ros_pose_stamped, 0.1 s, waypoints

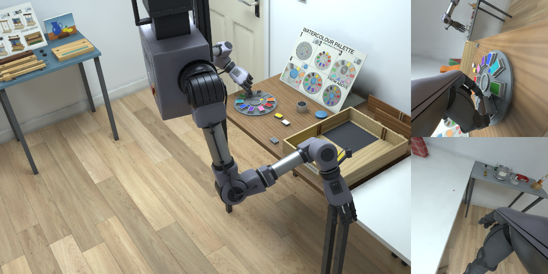R 439 -401 128, 25 23 -94, -2 -97 -24, 96, tips 15 -12 123, 26 105 124, 5 106 125, -16 106 122, -40 102 103. L 444 535 40, 59 -2 -81, -12 99 -11, 20, tips 15 -21 124, 22 -67 126, 5 -44 65, -12 -42 57, -28 -39 52. Base. Camera -222 -1359 1307, 17 77 -61, 96 -28 -8
right_pose: {position: {x: 0.4391, y: -0.4008, z: 0.1284}, orientation: {x: -0.985, y: 0.023, z: -0.125, w: 0.119}}
right_gripper: {position: 0.0960}
right_thumb: {thumb_x: 0.0151, thumb_y: -0.0121, thumb_z: 0.1231}
right_index: {index_x: 0.0259, index_y: 0.1055, index_z: 0.1244}
right_middle: {middle_x: 0.0050, middle_y: 0.1064, middle_z: 0.1253}
right_ring: {ring_x: -0.0161, ring_y: 0.1063, ring_z: 0.1217}
right_little: {little_x: -0.0397, little_y: 0.1021, little_z: 0.1032}
left_pose: {position: {x: 0.4440, y: 0.5352, z: 0.0405}, orientation: {x: -0.074, y: 0.948, z: -0.035, w: 0.307}}
left_gripper: {position: 0.0196}
left_thumb: {thumb_x: 0.0146, thumb_y: -0.0207, thumb_z: 0.1245}
left_index: {index_x: 0.0222, index_y: -0.0665, index_z: 0.1262}
left_middle: {middle_x: 0.0050, middle_y: -0.0440, middle_z: 0.0649}
left_ring: {ring_x: -0.0117, ring_y: -0.0418, ring_z: 0.0571}
left_little: {little_x: -0.0275, little_y: -0.0392, little_z: 0.0518}
base: {forward: 0.0000, left: 0.0000, turn_left: 0.000}

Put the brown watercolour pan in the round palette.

right_pose: {position: {x: 0.4391, y: -0.4008, z: 0.1291}, orientation: {x: -0.985, y: 0.023, z: -0.125, w: 0.119}}
right_thumb: {thumb_x: 0.0150, thumb_y: -0.0120, thumb_z: 0.1231}
right_index: {index_x: 0.0259, index_y: 0.1054, index_z: 0.1244}
right_middle: {middle_x: 0.0050, middle_y: 0.1063, middle_z: 0.1253}
right_ring: {ring_x: -0.0161, ring_y: 0.1062, ring_z: 0.1218}
right_little: {little_x: -0.0397, little_y: 0.1020, little_z: 0.1032}
left_pose: {position: {x: 0.4440, y: 0.5348, z: 0.0402}, orientation: {x: -0.074, y: 0.949, z: -0.033, w: 0.306}}
left_gripper: {position: 0.0055}
left_thumb: {thumb_x: 0.0158, thumb_y: -0.0300, thumb_z: 0.1236}
left_index: {index_x: 0.0212, index_y: -0.0578, index_z: 0.1240}
left_middle: {middle_x: 0.0050, middle_y: -0.0440, middle_z: 0.0648}
left_ring: {ring_x: -0.0114, ring_y: -0.0401, ring_z: 0.0583}
left_little: {little_x: -0.0271, little_y: -0.0386, little_z: 0.0524}
base: {forward: 0.0007, left: -0.0005, turn_left: 0.001}
